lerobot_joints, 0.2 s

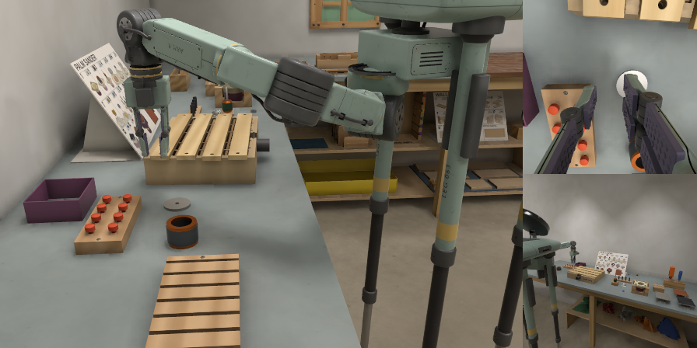R joints -43 108 75 96 70 102 49, 713 -70 125, -1 0 -100, -96 28 1, 28. Torso joints 598. Base. Camera 794 921 455, -28 -88 -38, -95 31 -1
{"j1.pos": -42.8, "j2.pos": 107.7, "j3.pos": 75.4, "j4.pos": 95.7, "j5.pos": 69.9, "j6.pos": 102.2, "j7.pos": 49.0, "grip.pos": 24, "t1.pos": 597.5, "forward.pos": 0.0, "left.pos": 0.0, "turn_left.pos": 0.0}

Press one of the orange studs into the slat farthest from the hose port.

{"j1.pos": -41.7, "j2.pos": 106.6, "j3.pos": 77.9, "j4.pos": 88.1, "j5.pos": 73.4, "j6.pos": 102.1, "j7.pos": 55.9, "grip.pos": 24, "t1.pos": 597.5, "forward.pos": 0.0, "left.pos": -0.2, "turn_left.pos": 0.0}
